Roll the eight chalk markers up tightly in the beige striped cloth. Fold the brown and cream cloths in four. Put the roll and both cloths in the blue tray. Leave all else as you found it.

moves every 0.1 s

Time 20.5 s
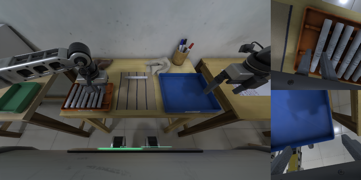C556 R586578300500600500600500500110e627510242 L455599314500600500400500495022e389544283 E500556

L497501497500503500500
L500500500
hold
L500501500
L500504500
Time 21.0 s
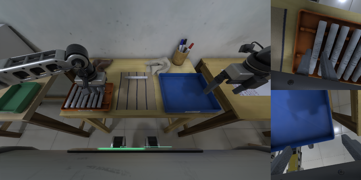C556 R586578300500600500600500500110e627510242 L454599312500600500400500501022e388543282 E500556

L500508500
L500509500
L500509500
L500510500
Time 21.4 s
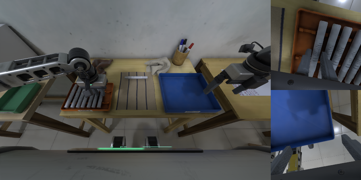C556 R586578300500600500600500500110e627510242 L454602312500600500400500501022e388545281 E500556

L501509500
L500506500
hold
hold
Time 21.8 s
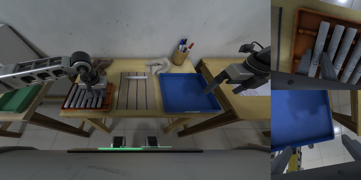C556 R586578300500600500600500500110e627510242 L454605312500600500400500501022e389546281 E500556

hold
L500500500500500500496
hold
L500500500500500500496
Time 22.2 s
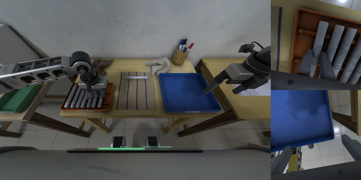C556 R586578300500600500600500500110e627510242 L454605312500600500400500501016e389546281 E500556

hold
hold
L500500500500500500496
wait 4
L500491500
L500482500
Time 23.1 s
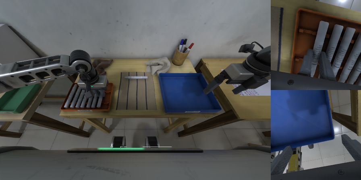C556 R586578300500600500600500500110e627510242 L454603312500600500400500501016e389545281 E500556

L500481500
L501486500500499500500
L503490502500492500500
L506493504500485500500
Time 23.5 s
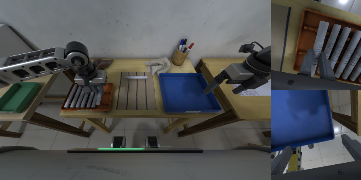C556 R586578300500600500600500500110e627510242 L455597313500600500400500493016e389543282 E500556

L510495507499482500500
L515496509500482500500
L519496512500482500500
L522497514500481500500
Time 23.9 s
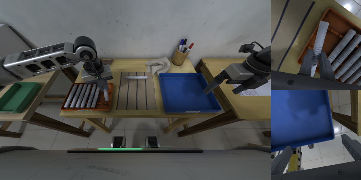C556 R586578300500600500600500500110e627510242 L461595317500600500406500466016e394544288 E500556

L525497515500481500500
L526498516501482500500
L526498516501482500500
L525498515500481500500
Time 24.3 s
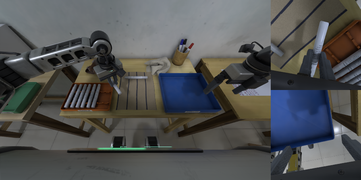C556 R586578300500600500600500500110e627510242 L472594324500600500419500441016e405546295 E500556

L524499514500481499500
L522500513501482499500
L521500512501483500500
L520500512500483500500
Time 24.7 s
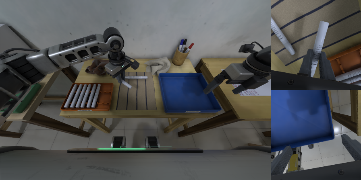C556 R586578300500600500600500500110e627510242 L481594329500600500435500424016e415547300 E500556

L521502512500484500500
L522503512500484500500
L522504511500484500500
L521505512501484500500
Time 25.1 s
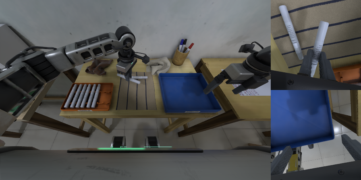C556 R586578300500600500600500500110e627510242 L491596334500600500459499409016e425548304 E500556

L520506511501484500500
L519507510500484500500
L516507509500484499500
L514507507501484499500
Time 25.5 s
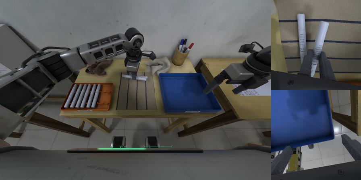C556 R586578300500600500600500500110e627510242 L498599339500600500482500402016e434549305 E500556

L510507505501484500500
L506507503500485500500
L503508501500490500500
L501509500
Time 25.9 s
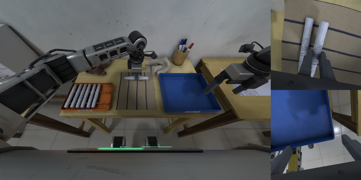C556 R586578300500600500600500500110e627510242 L501602339500600500500500400016e438550305 E500556

L500510500
L499510501
L499511500
L500512500
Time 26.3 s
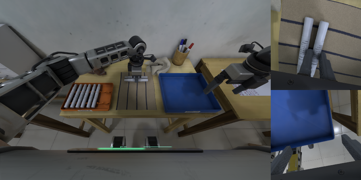C556 R586578300500600500600500500110e627510242 L501607340500600500499500400016e438552304 E500556

L500508500
hold
hold
hold
L500500500500500500514
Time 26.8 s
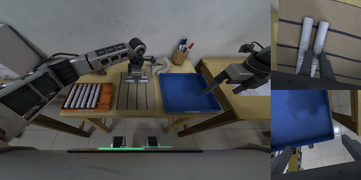C556 R586578300500600500600500500110e627510242 L501608340500600500499500400016e438553304 E500556

L500500500500500500505
L500500500500500500496
hold
hold
